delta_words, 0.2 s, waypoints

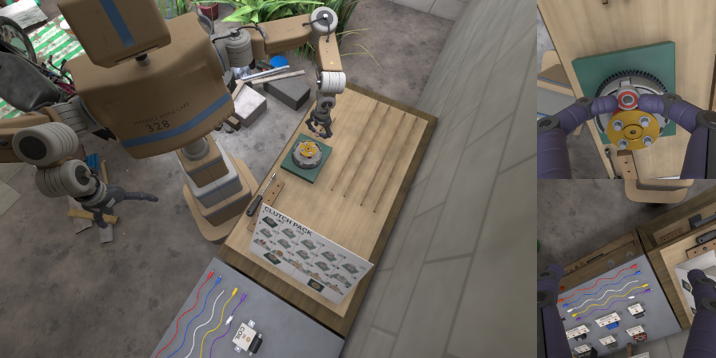R -412 687 197, 0 100 0, 87 0 49, 126, tips 0 -74 146, 0 74 147. L 174 984 623, 0 100 0, 78 0 -62, 17, tips 0 18 130, 0 -15 131. Base. Camera 1961, -4 92 39, 100 4 0

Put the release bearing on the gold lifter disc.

R right 0 tipaway 0 L left 27 up 2 near 41 ccw 6 close 15t500496498i500507496 B500500500
